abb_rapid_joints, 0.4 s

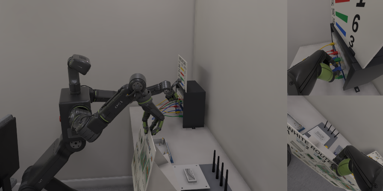R joints 159 77 -114 65 90 -115 -13, 321 -591 374, -27 1 -96, 96 0 -27, 0, tips 15 36 124, 21 49 125, 4 48 124, -12 46 120, -28 48 109. L joints 77 8 -47 50 4 -97 116, 725 221 181, 54 -3 -84, -5 -100 0, 3, tips 16 -33 124, 17 -56 126, 7 -45 62, -10 -43 55, -22 -42 51. Torso joints 344. Base. Camera 70 -1679 905, 20 93 -32, 98 -21 -2
T_ROB_R: MoveAbsJ [158.8,76.6,-113.6,65.5,89.9,-115.1,-13.1], vmax, fine, tool0;
T_ROB_R: g_MoveTo 0.0;
T_ROB_R: Set_thumb [15.1,36.1,124.2];
T_ROB_R: Set_index [21.0,48.7,125.1];
T_ROB_R: Set_middle [3.8,47.7,123.7];
T_ROB_R: Set_ring [-11.9,45.5,119.8];
T_ROB_R: Set_little [-27.7,47.9,108.6];
T_ROB_L: MoveAbsJ [77.0,8.3,-46.6,50.5,4.0,-97.3,115.8], vmax, fine, tool0;
T_ROB_L: g_MoveTo 2.9;
T_ROB_L: Set_thumb [16.4,-32.8,123.9];
T_ROB_L: Set_index [17.4,-56.2,125.8];
T_ROB_L: Set_middle [6.5,-45.3,62.4];
T_ROB_L: Set_ring [-9.8,-42.9,55.5];
T_ROB_L: Set_little [-22.0,-42.0,50.8];
Set_torso [344.3];
Set_base [0.0,0.0,0.0];

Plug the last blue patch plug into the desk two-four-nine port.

T_ROB_R: MoveAbsJ [158.6,76.3,-113.7,65.1,90.0,-115.0,-13.2], vmax, fine, tool0;
T_ROB_R: Set_thumb [14.0,65.1,111.1];
T_ROB_R: Set_index [18.8,31.1,117.2];
T_ROB_R: Set_middle [4.7,43.6,121.6];
T_ROB_R: Set_ring [-11.1,42.0,117.8];
T_ROB_R: Set_little [-28.1,48.0,108.7];
T_ROB_L: MoveAbsJ [78.2,6.8,-46.7,46.6,3.8,-95.1,115.7], vmax, fine, tool0;
T_ROB_L: g_MoveTo 0.0;
T_ROB_L: Set_thumb [22.0,-60.4,112.8];
T_ROB_L: Set_index [22.5,-27.1,110.7];
T_ROB_L: Set_middle [6.5,-45.3,62.3];
T_ROB_L: Set_ring [-10.0,-42.5,55.6];
T_ROB_L: Set_little [-21.4,-41.3,51.4];
Set_base [0.1,0.0,0.0];
